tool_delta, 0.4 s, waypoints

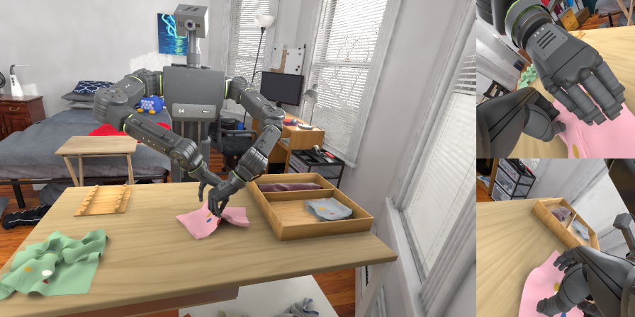R -55 445 726, 1 100 -3, 97 0 26, 62, tips 12 2 104, 18 76 105, 3 77 105, -11 77 102, -23 78 91. L -29 445 650, 0 100 1, 97 0 26, 0, tips 14 -30 104, 17 -43 106, 4 -42 106, -10 -39 102, -23 -40 92. Base. Camera 499, 3 37 93, 100 -8 0

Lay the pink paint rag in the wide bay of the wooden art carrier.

R498501541497500500500t500500500i500500500m500500500r500500500l499500500 L500500500t505461476i498524487m501514492r500500500l500500500
